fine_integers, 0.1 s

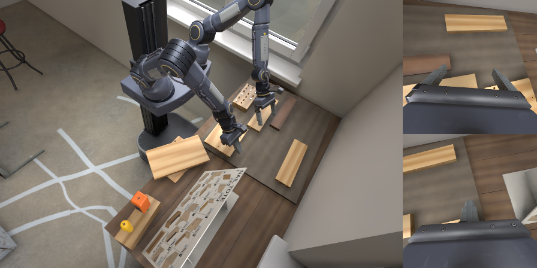R 567 -151 96, 61 -4 -79, -8 -100 -1, 0. L 582 93 108, 58 -22 -78, -18 -97 14, 110. Base. Camera 653 -682 970, -26 47 -84, 79 60 9
56732,-15091,9646,29573,-1297,10073,0,58188,9338,10821,27910,-1965,9393,10963,0,0,0

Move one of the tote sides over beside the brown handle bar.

57247,-15066,9677,29592,-1234,10074,0,58707,9345,10817,27927,-1908,9400,10963,-5,5,2
